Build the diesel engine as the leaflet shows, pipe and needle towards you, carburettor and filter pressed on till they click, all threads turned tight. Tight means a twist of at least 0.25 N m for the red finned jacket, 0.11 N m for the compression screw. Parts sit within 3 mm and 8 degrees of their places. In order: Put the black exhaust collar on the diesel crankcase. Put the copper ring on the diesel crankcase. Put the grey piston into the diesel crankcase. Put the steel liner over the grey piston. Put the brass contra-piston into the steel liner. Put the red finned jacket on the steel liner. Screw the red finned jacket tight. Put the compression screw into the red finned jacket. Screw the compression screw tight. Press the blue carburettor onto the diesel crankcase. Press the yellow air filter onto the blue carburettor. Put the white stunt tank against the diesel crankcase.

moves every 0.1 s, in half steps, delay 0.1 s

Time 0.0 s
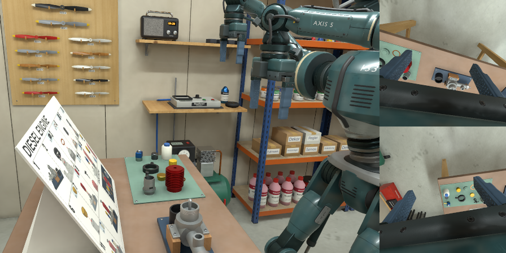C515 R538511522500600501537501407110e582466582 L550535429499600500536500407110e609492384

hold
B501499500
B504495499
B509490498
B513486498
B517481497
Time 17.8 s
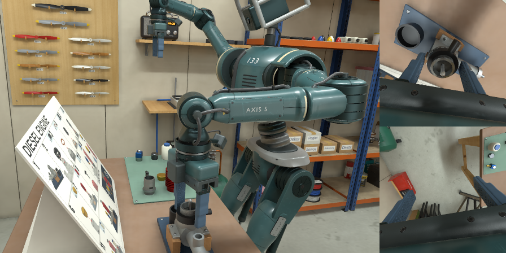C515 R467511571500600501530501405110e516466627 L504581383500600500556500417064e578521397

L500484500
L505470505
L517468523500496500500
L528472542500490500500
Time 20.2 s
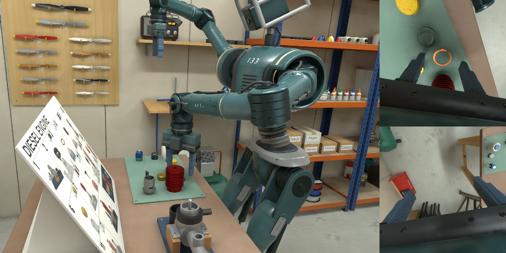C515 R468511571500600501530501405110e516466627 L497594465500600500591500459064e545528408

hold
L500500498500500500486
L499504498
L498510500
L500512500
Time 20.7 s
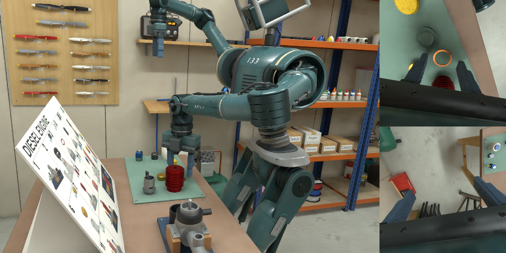C515 R468511571500600501530501405110e516466627 L497595464500600500591500459051e545528408

L500512500
L500510498
L500510498
L499512498
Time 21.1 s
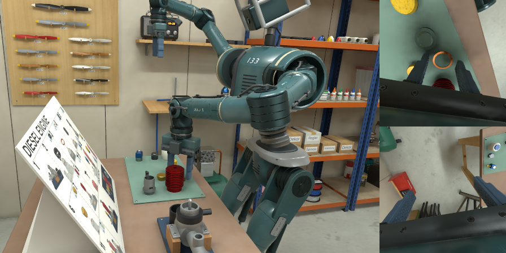C515 R468511571500600501530501405110e516466627 L497597464500600500591500459050e545530408

L498512500
L500508500
L502506500
L500500500
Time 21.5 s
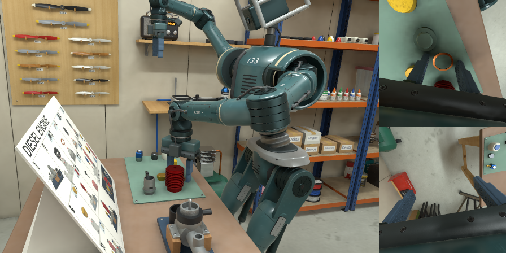C515 R468511571500600501530501405110e516466627 L496599464500600500591500459050e545531408

hold
hold
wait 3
L500500500500500500480
hold
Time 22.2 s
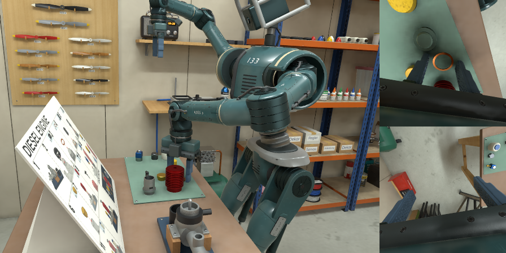C515 R468511571500600501530501405110e516466627 L496599464500600500591500459050e545531408

hold
hold
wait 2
L502498500500500500492
L506488501500498500500
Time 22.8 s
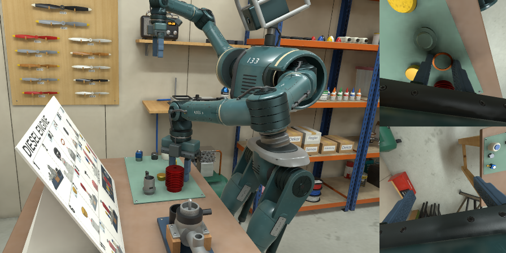C515 R468511571500600501530501405110e516466627 L496599464500600500591500459037e545531408

L512474503500496500500
L526460503500492500500
L540448498500488500500
L550438482500484498500
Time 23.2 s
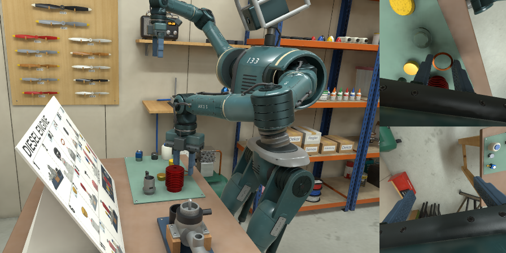C515 R467511571500600501530501405110e516466627 L501592465500600500593500463037e547529407

L551432461500480498500
L542436441500478500500
L530444423500478500500
L517456409500480498500
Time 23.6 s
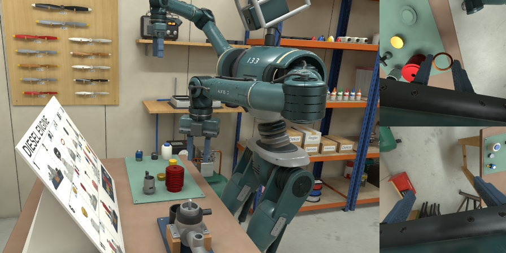C515 R468511571500600501530500405110e516466627 L511579455499600500597501477037e560523401

L508466403500480498500
L499472399498478500500
L495476398498478500500
L491480399498480500500
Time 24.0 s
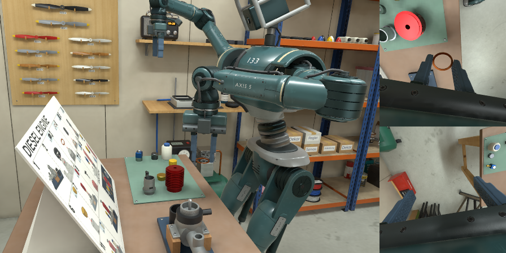C515 R468511571500600501530501405110e516466627 L512571433500600500600500493037e577520397

Re500500500 L487486398498480500500e527490499
L485488397500480502500
L483490397500478502500
L481494396498478500500
